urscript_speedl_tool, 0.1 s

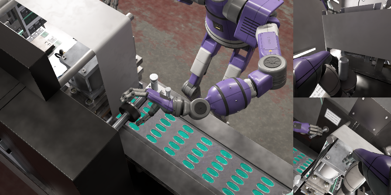R -140 1016 1011, 0 100 0, -63 0 -78, 96, tips 15 -12 123, 21 106 124, 4 106 125, -13 107 122. L -116 1156 656, -88 34 -33, 47 68 -57, 85, tips 15 4 124, 22 -96 126, 5 -96 126, -13 -94 122. Camera 1660, -5 85 52, 100 6 0

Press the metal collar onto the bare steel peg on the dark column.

speedl(in_tool([0.000, 0.000, 0.000, 0.00, 0.00, 0.00]), a=5) # right
rq_move(0) # right
set_thumb([0.000, 0.000, 0.000]) # right
set_index([0.000, 0.000, 0.000]) # right
set_middle([0.000, 0.000, 0.000]) # right
set_ring([0.000, 0.000, 0.000]) # right
speedl(in_tool([0.004, -0.001, -0.009, 0.00, 0.00, 0.00]), a=5) # left
rq_move(22) # left
set_thumb([0.003, -0.012, 0.000]) # left
set_index([-0.010, 0.002, 0.001]) # left
set_middle([-0.010, -0.003, 0.001]) # left
set_ring([0.000, 0.000, 0.000]) # left
